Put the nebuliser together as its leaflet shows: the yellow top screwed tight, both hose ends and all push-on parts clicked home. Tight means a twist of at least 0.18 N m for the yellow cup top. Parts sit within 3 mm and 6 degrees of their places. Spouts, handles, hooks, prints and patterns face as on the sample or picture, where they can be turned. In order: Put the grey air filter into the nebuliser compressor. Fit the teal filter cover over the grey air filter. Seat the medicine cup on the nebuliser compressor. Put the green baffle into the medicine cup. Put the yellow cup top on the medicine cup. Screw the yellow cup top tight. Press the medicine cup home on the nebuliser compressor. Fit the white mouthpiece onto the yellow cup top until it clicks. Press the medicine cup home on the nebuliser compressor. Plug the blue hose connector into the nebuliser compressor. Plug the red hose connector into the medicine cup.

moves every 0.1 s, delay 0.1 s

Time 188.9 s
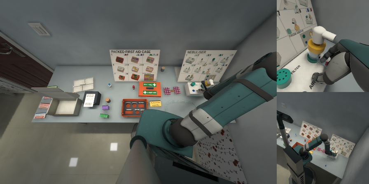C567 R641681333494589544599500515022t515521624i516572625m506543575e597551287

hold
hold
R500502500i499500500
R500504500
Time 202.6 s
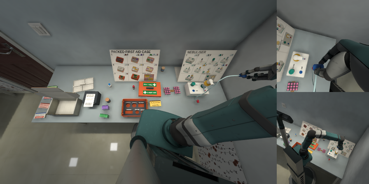C567 R646605319457584534578554468004t516533624i516559625m507545563e571529261

R508499510501483492500
R508499510501483492500
R508499510501483492500
R508500510500483492500
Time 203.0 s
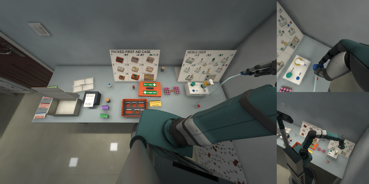C567 R650605323459588524589544491004t516533624i516559625m507545563e572529262

R507500509500484492500
R507500509500484491500
R507500510500484491500
R506501510499484491500
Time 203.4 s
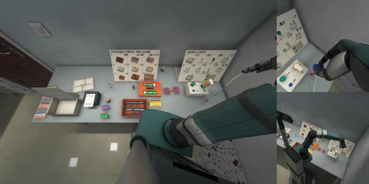C567 R653605326466593514594532514004t516533624i516559625m507545563e572530263

R506501509498484491500
R507501509498484491500
R507501509498484490500
R506501509498484490500
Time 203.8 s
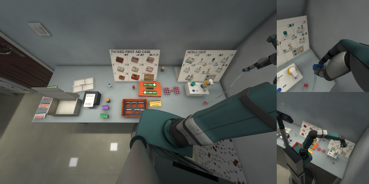C567 R657606330477597504591520536004t516533624i516559625m507545563e573530264

R505501509498484490500
R506502509498485489500
R506503509498485489500
R505503508497486490500
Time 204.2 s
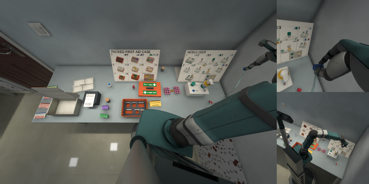C567 R660607334492600497582508556004t516533624i516559625m507545563e573531265

R504502507497488491500
R504501506498491493500
R503501504499493495500
R501501502499496497500
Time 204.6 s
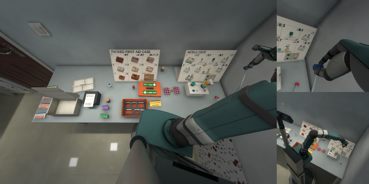C567 R663608336505600493572501569004t516533624i516559625m507545563e574531266

hold
hold
hold
hold
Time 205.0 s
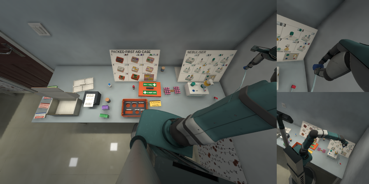C567 R663608337507599493571500571004t516533624i516559625m507545563e574531266

hold
hold
R498508497
R494517494
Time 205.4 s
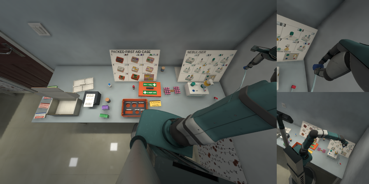C567 R663608336507599493571500571004t516533624i516559625m507545563e574531266

R491528492
R488536489
R486541488
R484543488
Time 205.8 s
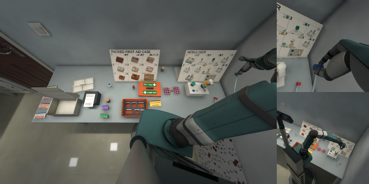C567 R658622332507599493571500570003t516534624i516559625m507545563e573531266

R481544489
R478544491500498500500
R474541494499497500500
R471540497499495499500
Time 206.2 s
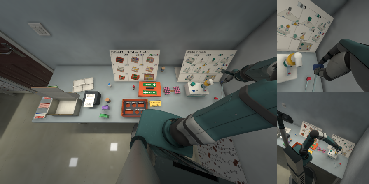C567 R649641328507599493570500572003t517534624i516559625m507545563e575531267

R468538500499494499500
R465536503499493499500
R465535505499492499500
R466535506499492499500
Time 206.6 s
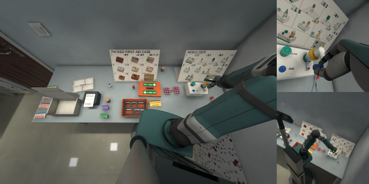C567 R636657328510599492562500578003t517534624i516559625m507545563e577533272

R473536508500493500500
R480536509500495500500
R487530508500496500500
R492521506
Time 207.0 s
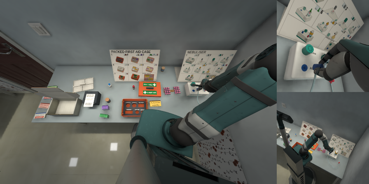C567 R625673331511599493555500584003t517534624i516559625m507545563e581539281

R496510503
hold
hold
hold
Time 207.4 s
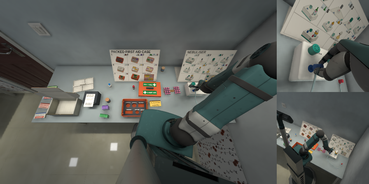C567 R624677332511599493554500584003t517534624i516559625m507545563e584542286

R500501501t501523490i504477490
R501503501t501521492i504479492
R501505500t500519493i503481493
R500505500t500517494i501481493
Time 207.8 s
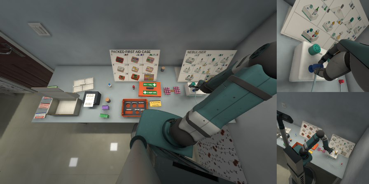C567 R624677332511599493554500584003t517534624i521560626m507545563e585542286

R499505500i498482493
R499505502500499500500t502516495i502483494
R499505502t503515495
R499505501
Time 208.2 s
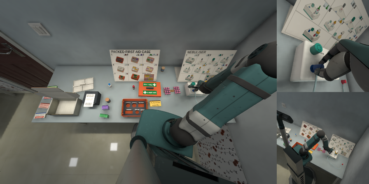C567 R624679333511599493553500585004t515533624i516560625m507545562e586544288

R499505501i503484494
R500500500i503485494
hold
hold
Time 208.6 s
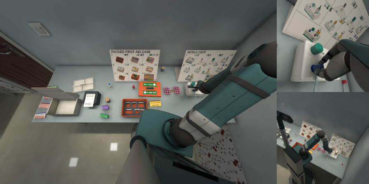C567 R624680333511599493553500585004t516533624i516560625m507545562e586544288

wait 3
R500502501
R499504501t502519493i502482493
R499506500t503520493i503481493
R499507500
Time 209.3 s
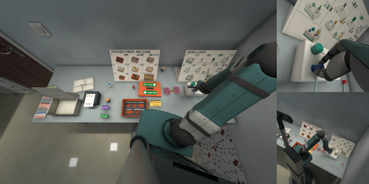C567 R624680333511599493553500585004t515533624i516559625m507545562e586544288

hold
Ri502480492
hold
hold
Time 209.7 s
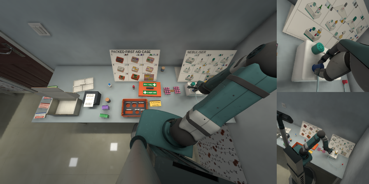C567 R624681333511599493553500585004t516533624i519559625m507545562e587545289

hold
R500501501
R500499501t505519493i500481492
R500499500501501501500
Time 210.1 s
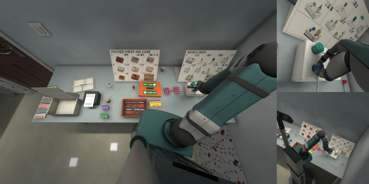C567 R624681333511599493553500585004t516533624i519559625m507545562e586545289

R500498500501503502500t504518494i500482493
R501498500503507504500
R502498499505512506500i503484494
R502498499506514507500
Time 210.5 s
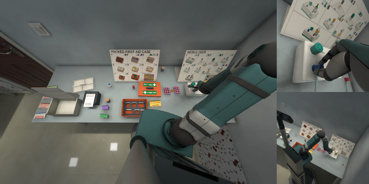C567 R624680333506600495559500580004t517532624i516559625m507545562e586544288

R502499499506513507500
R501499499504508504500
hold
hold
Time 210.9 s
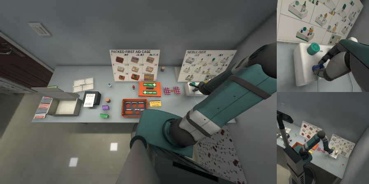C567 R624680332498600502571500571004t517533624i517559625m507545562e587545288

R500500500t502514496i501487496
R500501500t501505499i500496499
Rt500499500i500501500
R500499500t500497500i500503500
R500492500t500495500i500505500
R501483499500501500500t499492500i499509500m500499505
R506478491501505501500t499495500i499507500m500499506
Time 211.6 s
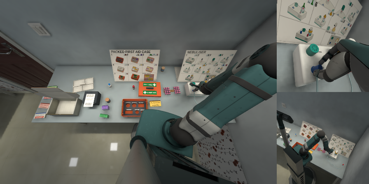C567 R624678332498600502571500571011t516528625i517564626m507545563e586544287

R513478483502509501500m500500507
R519486476504513502500m499500506
R523494471504516502500m499500505
R525498469505517502500m500500502
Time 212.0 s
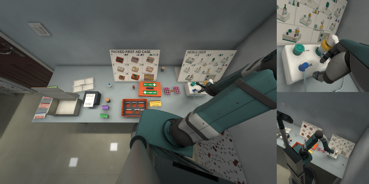C567 R630670325497600507581498559018t516524625i516570626m506544571e583538279

R527500470505517502500i499500500m500500502
R530502474505517502500
R533505479506517502500
R537508485507516501500
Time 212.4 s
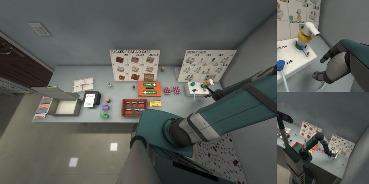C567 R642671314496599516593498536018t516524625i515570626m506543574e588539274

R542511490507516501500
R546515496508515501500
R549518501509515501500
R549519504509514501500
